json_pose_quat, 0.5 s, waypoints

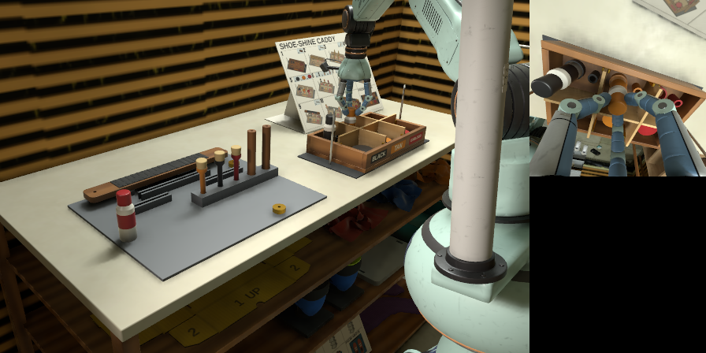R 496 -353 112, -4 1 -100, -20 -98 0, 22, tips 0 -20 147, 17 10 146, -16 9 147. Base. Camera -281 782 527, 64 -64 -43, -70 -71 2
{"arm": {"position": [0.496, -0.353, 0.112], "rotation": [0.004, -0.995, 0.101, 0.018], "gripper": 0.022, "thumb": [0.000, -0.020, 0.147], "index": [0.017, 0.010, 0.146], "middle": [-0.016, 0.009, 0.147]}, "base": [0.000, 0.000, 0.000]}

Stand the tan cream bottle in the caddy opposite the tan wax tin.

{"arm": {"position": [0.495, -0.353, 0.112], "gripper": 0.035, "thumb": [0.000, -0.025, 0.146], "index": [0.022, 0.013, 0.146], "middle": [-0.023, 0.013, 0.147]}, "base": [0.000, 0.000, 0.001]}
